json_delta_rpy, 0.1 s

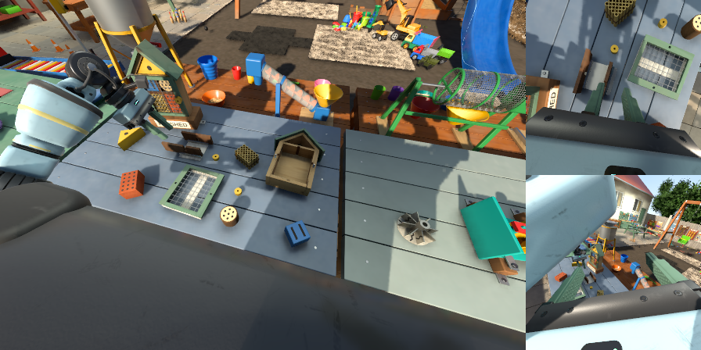R 374 -91 553, 60 80 -7, 74 -52 42, 110. L 522 435 141, 12 -46 -88, -99 -13 -7, 32. Base. Head 15 56. Camera 186 19 531, 54 15 -83, 26 -97 0

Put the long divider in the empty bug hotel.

{"left": {"position": {"x": 4.3, "y": 3.3, "z": -11.4}, "rotation": {"roll": 1.2, "pitch": 1.0, "yaw": -1.1}, "grip": 0.26}}
